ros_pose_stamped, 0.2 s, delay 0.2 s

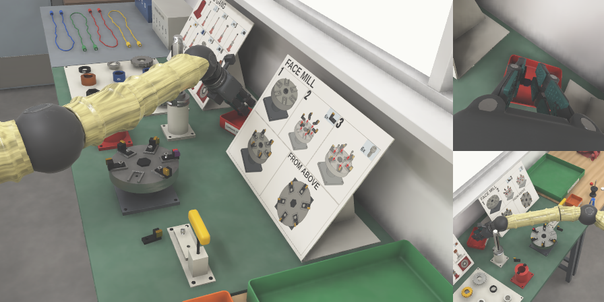R 1118 180 79, 67 23 -70, 33 -94 0, 22. Camera 571 -915 700, 35 76 -54, 92 -39 5
pose: {position: {x: 1.1182, y: 0.1802, z: 0.0794}, orientation: {x: -0.909, y: -0.155, z: -0.381, w: 0.063}}
gripper: {position: 0.0222}

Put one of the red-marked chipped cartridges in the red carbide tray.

pose: {position: {x: 1.1209, y: 0.1818, z: 0.0769}, orientation: {x: -0.908, y: -0.155, z: -0.384, w: 0.061}}
gripper: {position: 0.0000}
